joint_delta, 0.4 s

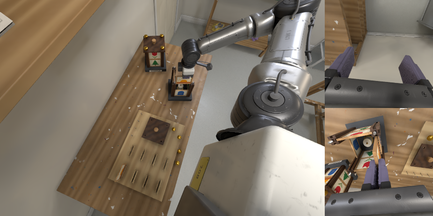R joints 74 98 -105 126 72 -68 6, 268 -486 271, -5 -4 -100, -45 90 -1, 4. L joints 77 101 -104 122 77 -66 24, 279 518 287, 0 0 -100, 0 100 0, 94. Torso joints 619. Base. Head -62 68. Camera 186 -50 862, 17 -33 -93, -89 -46 0

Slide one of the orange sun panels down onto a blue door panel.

R495521491505490547488496 B500500500
